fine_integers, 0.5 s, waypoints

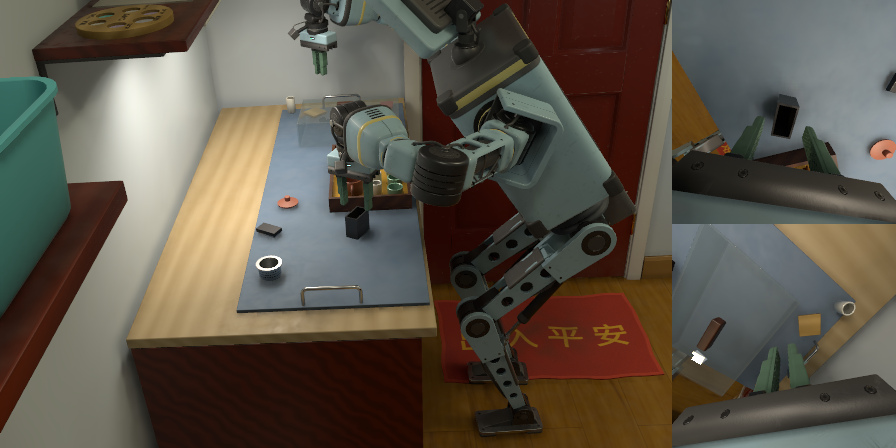R 533 -419 174, -1 1 -100, 77 -64 -1, 13. L 422 272 94, -1 -1 -100, 87 -49 0, 54. Base. Camera 359 1755 931, 7 -85 -52, -100 -3 -7
53279,-41895,17379,-28330,-13297,13,1296,42210,27240,9439,27118,15810,-122,5396,0,0,0

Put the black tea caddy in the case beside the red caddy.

56735,-47153,15546,-29149,-11609,-48,1296,42219,27257,9416,27123,15811,-134,5396,2,-7,0
